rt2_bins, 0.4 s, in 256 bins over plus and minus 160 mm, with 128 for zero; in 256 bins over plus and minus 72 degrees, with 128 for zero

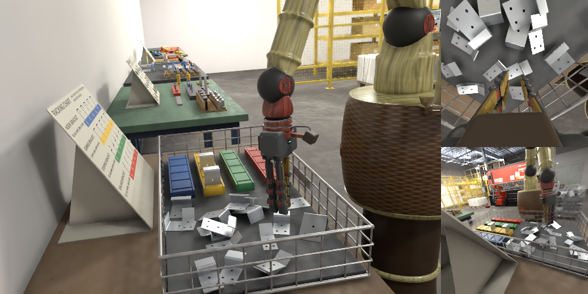R 351 401 87, -4 6 -100, -36 -93 -4, 28. Base. Camera 264 1210 500, 26 -91 -31, -97 -25 -6

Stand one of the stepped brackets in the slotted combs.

0 127 123 130 134 124 175 146 128 128 128
